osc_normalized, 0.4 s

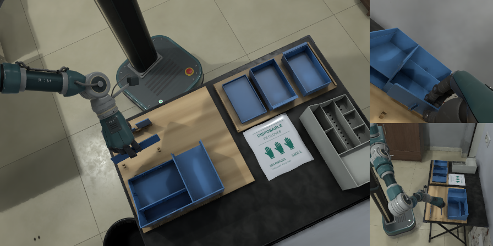R 412 -367 110, 29 -12 -95, 88 -36 32, 0, tips 15 39 124, 25 52 125, 5 53 125, -10 41 57, -21 40 52. Base. Camera 722 -353 1004, -27 15 -95, 73 67 -10

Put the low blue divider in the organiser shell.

[0.419, -0.164, -0.022, -0.125, -0.313, -0.011, 1.00, 0.000, 0.000, 0.000, 0.000, 0.000, 0.000, 0.000, 0.000, 0.000, -0.003, 0.004, -0.006, -0.002, 0.005, -0.006, 0.000, 0.000, 0.000]
